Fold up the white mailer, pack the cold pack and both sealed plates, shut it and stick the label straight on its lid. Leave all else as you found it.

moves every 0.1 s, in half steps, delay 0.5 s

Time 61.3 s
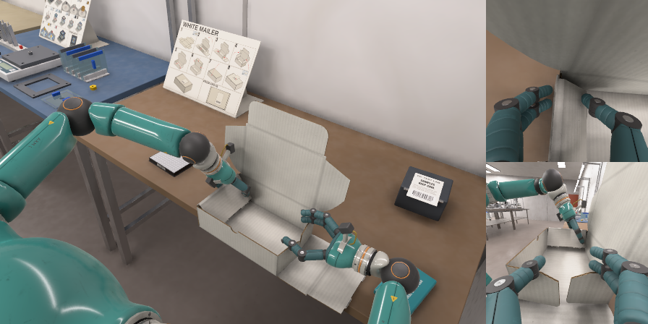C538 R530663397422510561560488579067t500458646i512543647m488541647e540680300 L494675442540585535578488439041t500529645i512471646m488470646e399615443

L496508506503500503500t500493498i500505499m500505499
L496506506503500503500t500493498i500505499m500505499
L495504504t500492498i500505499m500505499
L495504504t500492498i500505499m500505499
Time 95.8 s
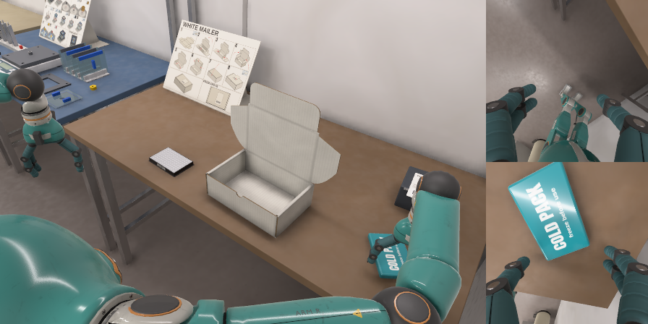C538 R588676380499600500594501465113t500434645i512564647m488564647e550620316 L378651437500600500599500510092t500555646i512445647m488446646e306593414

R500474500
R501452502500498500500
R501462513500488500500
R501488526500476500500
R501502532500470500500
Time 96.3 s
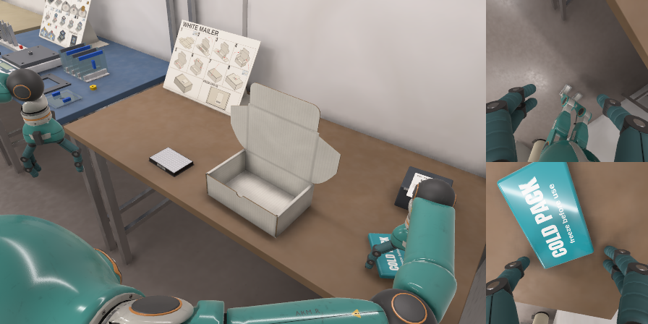C538 R588679380500600500594500465113t500434645i512564647m488564647e550620316 L378651437500600500599500510092t500555646i512445647m488446646e306593414

R502502534500470500500 L500500500500502500500
R502504530500472500500
R501510526500474500500
R501528517500484500500
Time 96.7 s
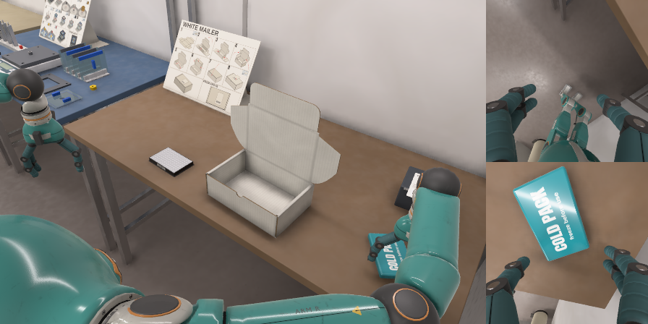C538 R589672382500600500596500470113t500434645i512564647m488564647e550618319 L378651437500600500599500510092t500555646i512445647m488446646e306593414

R501540508
R501530502
hold
R500500500 L500500500
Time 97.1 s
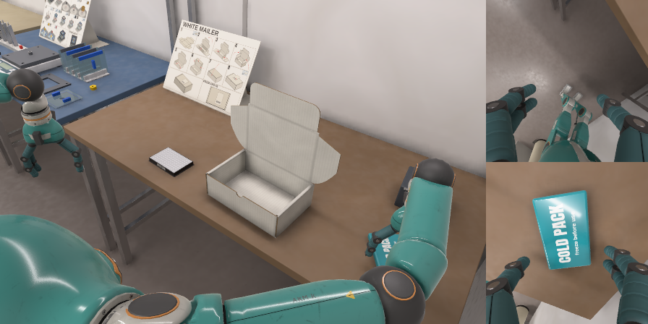C538 R589673388499600500600501492113t500434645i512564647m488564647e549619327 L378651437500600500600500509092t500555646i512445647m488446646e306593413

hold
Rt500505500i500497500m500497500
Rt500513500i500489500m500489500
hold
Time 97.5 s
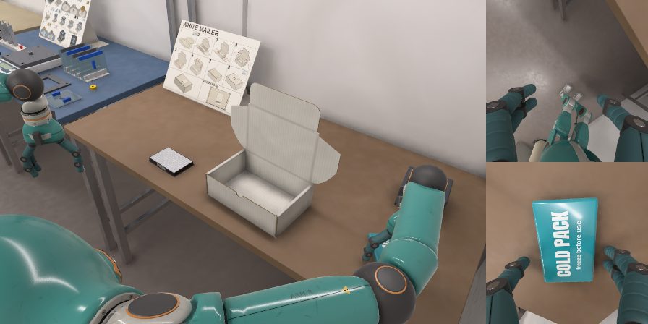C538 R589679390499600500600501497113t500434645i512564647m488564647e548622328 L378651437500600500600500509092t500555646i512445647m488446646e306593413

Rt500509500i500489500m500489500
Rt500505500i500489500m500489500
Rt500504500i500496500m500496500
Rt500505500i500496500m500496500
Rt500498501
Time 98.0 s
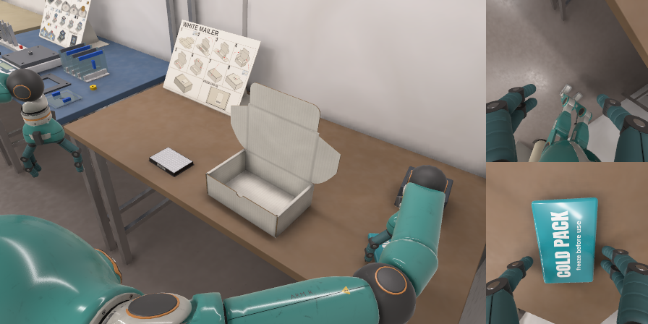C538 R589679390499600500600501497095t500444645i512556647m488556647e548622328 L378651437500600500600500509092t500555646i512445647m488446646e306593414

Rt500507501i500491500m500491500
Rt500516500i500484499m500484499
Rt500521499i500483499m500484499
Rt500523498i500480498m500481498
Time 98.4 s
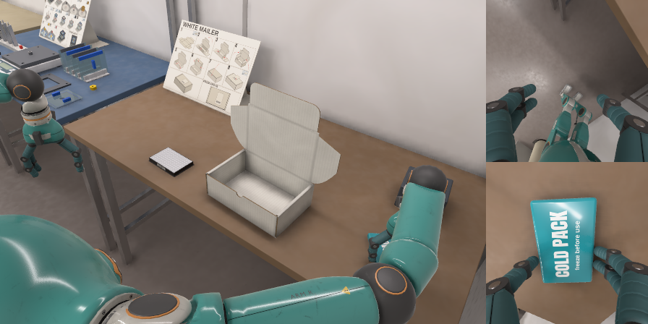C538 R589679390499600500600501496083t500449645i512549647m488548647e548622328 L378651437500600500600500509092t500555646i512445647m488446646e306593414

R500494500t500525497m500481498
R500456500t500524498i500481498
R498414501t500521498i500482498m500483498
R491394500t500520498i500483498
R480400500t500519499i500484499m500484499
R456416505500508500500t500518499i500485499m500486499
R428438511500516500500t500517499i500486499m500487499
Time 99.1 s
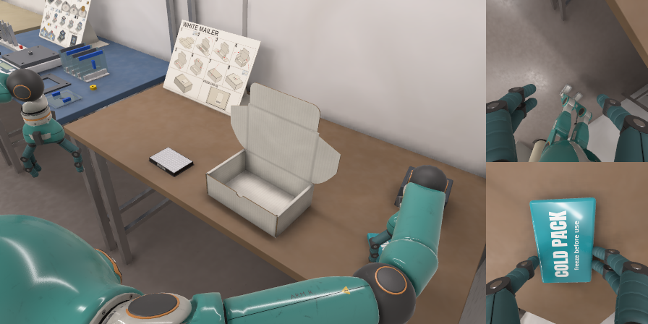C538 R589678390499600500600501497079t500449646i512546647m488545647e548620328 L378651437500600500600500509092t500555646i512445647m488446646e306593414

R410466515500520500500i500487499
R401488519500520500500t500516499m500488499e503492483
R401500528498520501500i500488499
R404500539499522503500t500515500
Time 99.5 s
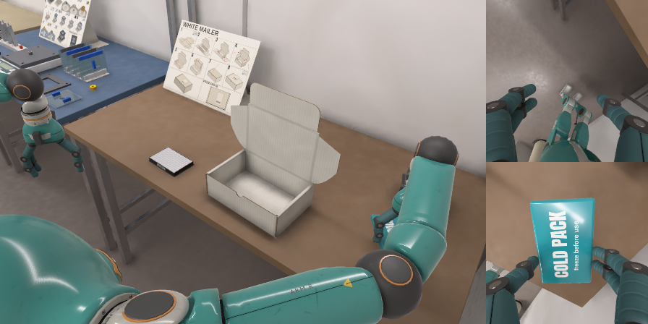C538 R586656390500600500600500496079t500449646i512545647m488545647e548612327 L378651437500600500600500509092t500555646i512445647m488446646e306593414

R410500554501522502500m500489499
R416500562500520500500i500489499
R420500570500520500500e481490564
R422498571501520502500e476486568
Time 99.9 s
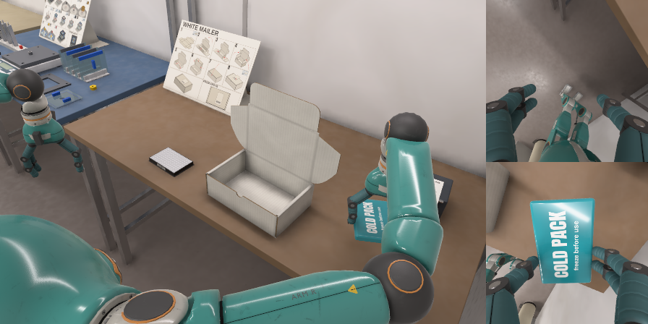C538 R566650394501600500598499481080t500448645i512545647m488545647e549610324 L378651437500600500600500509092t500555646i512445647m488446646e306593414

R422498571501520502500e471494572
R422500571500520500500
R425500572502522499500t500514500
R423498572502522499500m500490500
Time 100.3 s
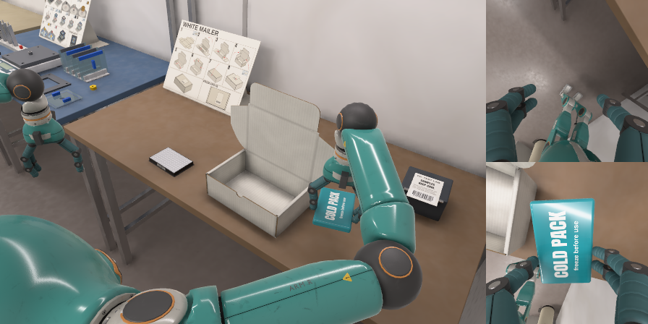C538 R547650405500600500594500466080t500448645i512545647m488545647e546610335 L378651437500600500600500509092t500555646i512445647m488446646e306593414

R424498570500520500500
R424500570500520500500
R427508566502518499500
R433512561502516499500t500515499m500489499
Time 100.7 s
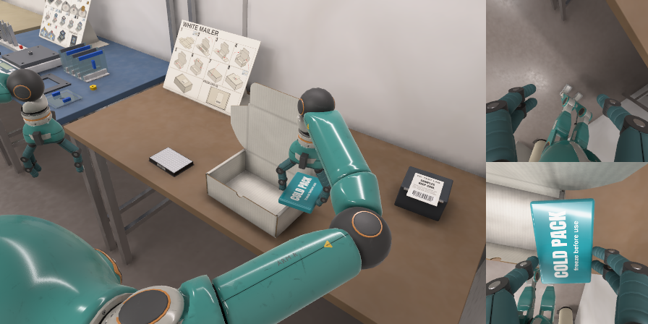C538 R530650421500600500588500452080t500448645i512545647m488545647e538610351 L378651437500600500600500509092t500555646i512445647m488446646e306593414

R459508536502510499500
R486502513
hold
Rt500514500
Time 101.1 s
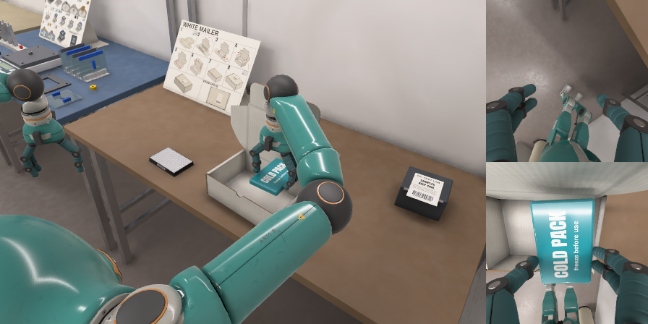C538 R513651436500600500579500438080t500448645i512545647m488545647e526609366 L378651437500600500600500509092t500555646i512445647m488446646e306593414

hold
Rt500513500i500490499m500490499
R498522496m500491500
R496560495500502500500
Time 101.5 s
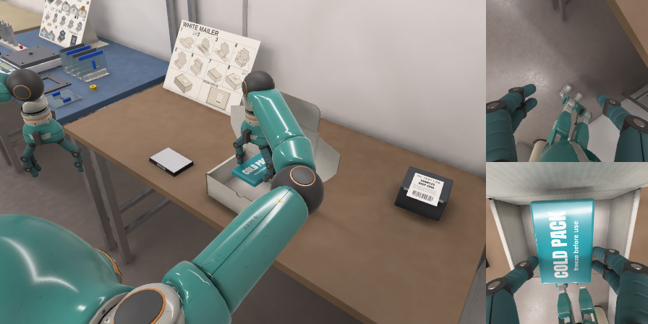C538 R506652442500600500575500434080t500448645i512545647m488545646e521609371 L378651437500600500600500509092t500555646i512445647m488446646e306593414

R496590495
R497596497
R497586499
R500566500
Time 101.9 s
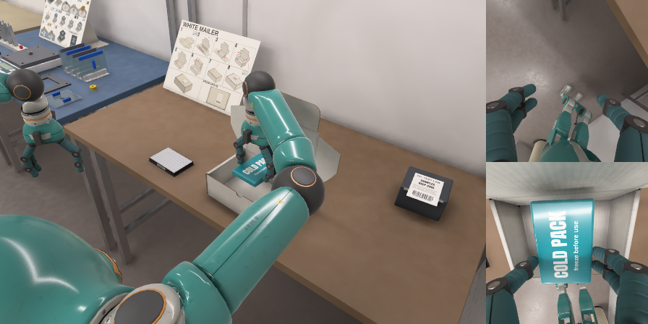C538 R506653442500600501575500434080t500448645i512545647m488545646e522610370 L378651437500600500600500509092t500555646i512445647m488446646e306593413

R500540500t500507500i500495500m500495500
R500516500t500500499i500499500m500500501
Rt500498500i500501500m500501500
Rt500497500i500503500m500502500
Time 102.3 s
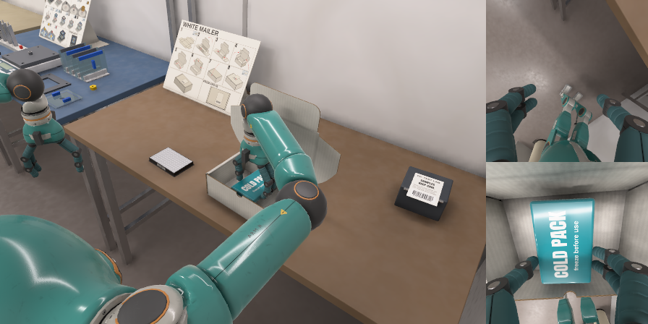C538 R505672441500600500575500433080t500448645i512545647m488545647e524621369 L378651437500600500600500509092t500555646i512445647m488446646e306593414

Rt500496500i500504500m500504499
Rt500494500i500509500m500509500
Ri500510500m500511500
Rt500497501i500508500
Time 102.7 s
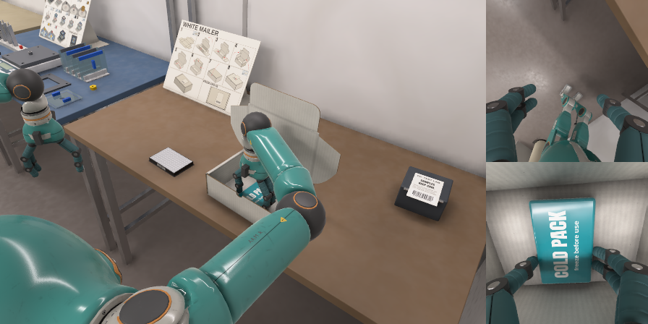C538 R505678441500600501575500433082t500447644i512546647m488546647e524623369 L378651437500600500600500509092t500555646i512445647m488446646e306593413

hold
hold
hold
hold
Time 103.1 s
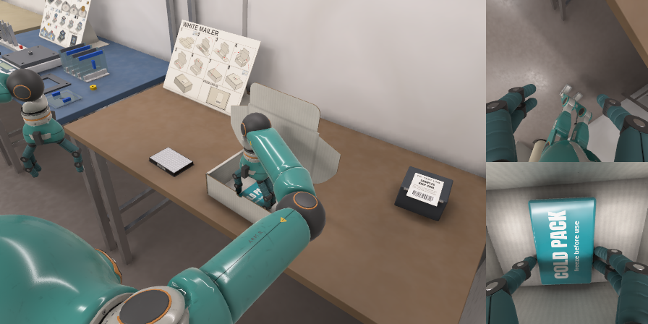C538 R505679441500600500575500433094t500442645i512552647m488552647e524623369 L378651437500600500600500509092t500555646i512445647m488446646e306593414

R500482500
R500450500
R497428499
R497420497
R497420497
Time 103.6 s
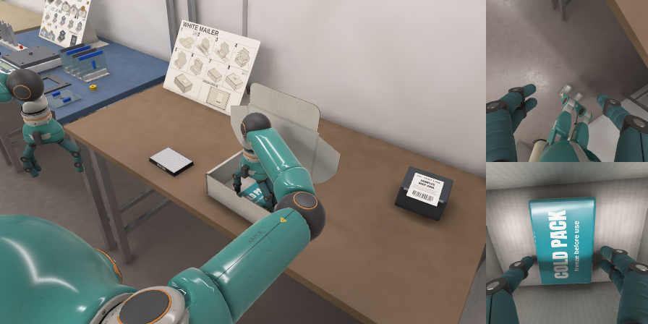C538 R505679441500600500575500433101t500440646i512558647m488558647e524623369 L378651437500600500600500509092t500555646i512445647m488446646e306593414

R498420496
R498440496
R497470499
hold
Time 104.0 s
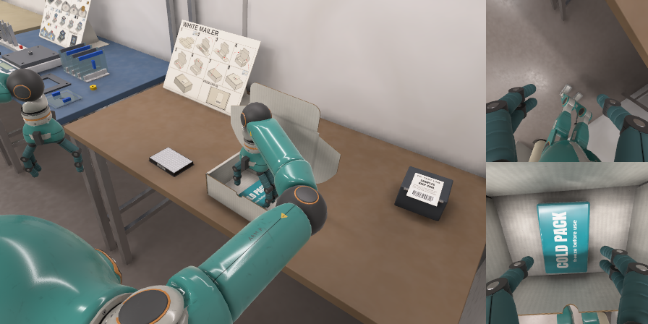C538 R505668441500600501575500433101t500440646i512558647m488558647e524616369 L378651437500600500600500509092t500555646i512445647m488446646e306593414

hold
hold
R510498460500504500500t500495500i500507500m500506500
R518494419500510500500e565490431
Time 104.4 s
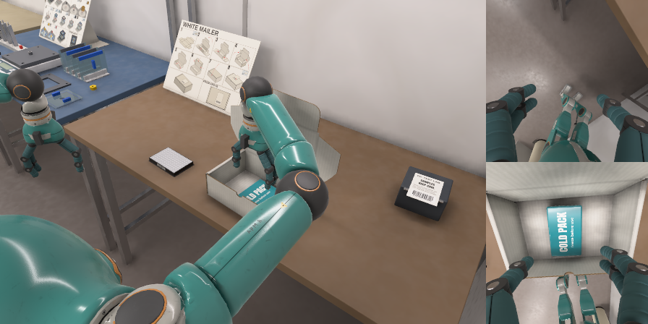C538 R505653440500600501574500433102t500440646i512558647m488558647e523610369 L378651437500600500600500509092t500555646i512445647m488446646e306593414

R525494401500514500500i500505500e571484415
R524496399498514501500t500498500e560488415
R523500402498512501500
R524498403498512501500
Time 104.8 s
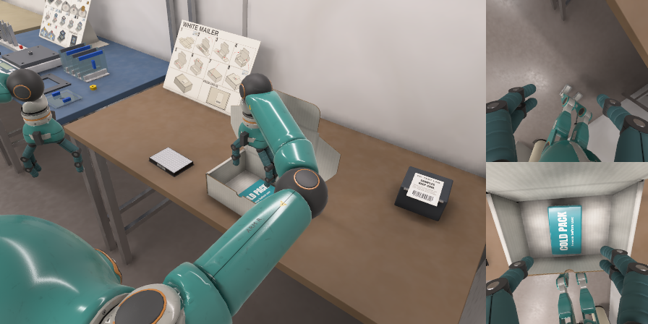C538 R505653438500600500574500433104t500439646i512559647m488559647e525610367 L378651437500600500600500509092t500555646i512445647m488446646e306593413

R523498402498512501500
R523496402498512501500
R521498402498514501500
R521498402498514501500
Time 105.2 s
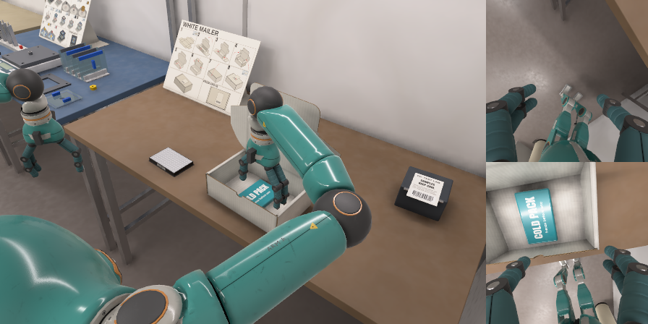C538 R510652416500600501567500426113t500434646i512564647m488564647e539608349 L378651437500600501600500509092t500555646i512445647m488446646e306592413

R522496404500512500500
R524496403498512501500
R521498402498512501500
R521498402498512501500
